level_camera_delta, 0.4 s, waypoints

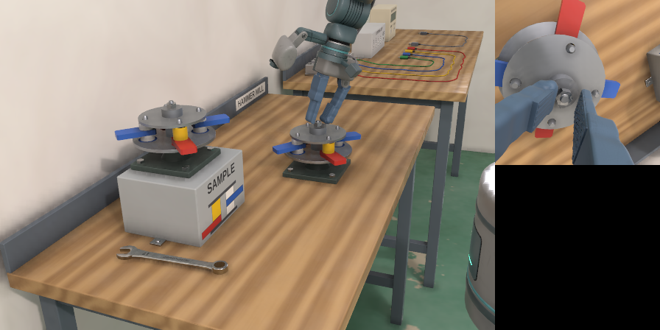R 134 396 1204, -31 94 -11, -89 -33 -32, 24. Camera 530, -2 39 92, 100 4 0

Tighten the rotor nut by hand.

R506501494500389499500
